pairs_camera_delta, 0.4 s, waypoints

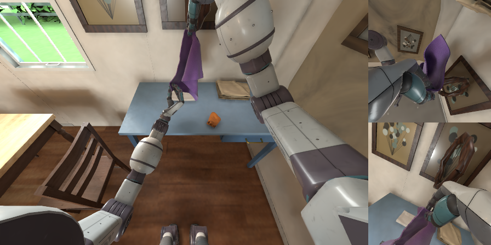R 31 -406 543, -16 46 87, -1 -89 47, 2, tips 26 50 152, 29 74 155, 6 71 154. L -62 -204 716, -16 -99 -4, -97 15 18, 0, tips 21 -43 155, 30 -61 154, 6 -64 156. Base. Head 0 50. Camera 1544, 0 -64 -77

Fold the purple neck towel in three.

R: position x=+23 y=-4 z=+12 rotation rx=+1.8 ry=-0.9 rz=+0.2 grip=-2 thumb thumb_x=-2 thumb_y=+13 thumb_z=-4 index index_x=+0 index_y=-14 index_z=-5 middle middle_x=+0 middle_y=-4 middle_z=-2 | L: position x=-10 y=-17 z=-12 rotation rx=-12.7 ry=+7.3 rz=-9.0 thumb thumb_x=+2 thumb_y=-24 thumb_z=-8 index index_x=-1 index_y=+11 index_z=-5 middle middle_x=+1 middle_y=+9 middle_z=-5 | base forward=+0 left=+0 turn_left=+0.0 | head pan=+0.1 tilt=+0.0
